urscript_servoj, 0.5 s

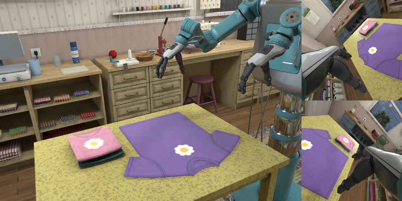R joints 46 31 -37 103 28 -87 38, 546 -204 237, 0 0 -100, 100 0 0, 96, tips 15 -12 123, 21 106 124, 4 106 125. L joints 55 44 -56 132 36 -98 67, 426 170 270, 0 0 -100, -100 0 0, 96, tips 15 12 123, 21 -106 124, 4 -106 125. Torso joints 409. Base. Camera 1031 738 547, -34 -86 -38, -92 39 -5
servoj([0.8006, 0.5397, -0.6528, 1.7892, 0.4833, -1.5263, 0.6689]) # right
rq_move(0) # right
set_thumb([0.015, -0.012, 0.123]) # right
set_index([0.021, 0.106, 0.124]) # right
set_middle([0.004, 0.106, 0.125]) # right
servoj([0.9515, 0.7758, -0.9806, 2.3058, 0.6270, -1.7176, 1.1673]) # left
rq_move(0) # left
set_thumb([0.015, 0.012, 0.123]) # left
set_index([0.021, -0.106, 0.124]) # left
set_middle([0.004, -0.106, 0.125]) # left
set_torso([0.409])
set_base([0.000, 0.000, 0.0000])

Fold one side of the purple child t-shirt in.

servoj([0.8041, 0.5367, -0.6528, 1.7691, 0.4866, -1.5153, 0.6606]) # right
servoj([0.9555, 0.7664, -0.9840, 2.2883, 0.6265, -1.7144, 1.1609]) # left
set_base([0.028, -0.012, 0.0001])
